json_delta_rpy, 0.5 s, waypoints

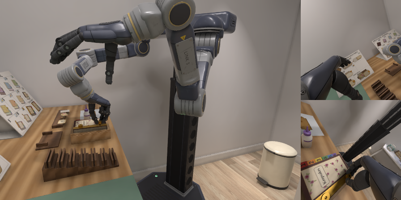R 431 -84 86, 0 1 -100, -100 -4 -1, 10, tips 15 33 124, 24 57 126, 7 58 125, -10 43 56, -22 42 51. L 599 178 338, 20 -45 -87, -73 52 -44, 96, tips 15 12 123, 21 -106 124, 4 -106 125, -13 -107 122, -28 -104 102. Base. Camera 781 568 371, -69 -67 -25, -70 71 2

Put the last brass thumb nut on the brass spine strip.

{"right": {"position": {"x": 0.1, "y": -0.3, "z": -5.4}, "grip": 0.00, "thumb": {"thumb_x": 2.1, "thumb_y": 10.3, "thumb_z": -3.0}, "index": {"index_x": -1.6, "index_y": -6.8, "index_z": -2.3}, "middle": {"middle_x": -0.3, "middle_y": -4.1, "middle_z": -2.0}, "ring": {"ring_x": -0.1, "ring_y": 0.2, "ring_z": -0.2}, "little": {"little_x": 0.3, "little_y": 0.0, "little_z": 0.0}}, "left": {"rotation": {"roll": 0.1, "pitch": 0.0, "yaw": 0.0}}, "base": {"forward": 0.0, "left": -0.1, "turn_left": 0.0}}
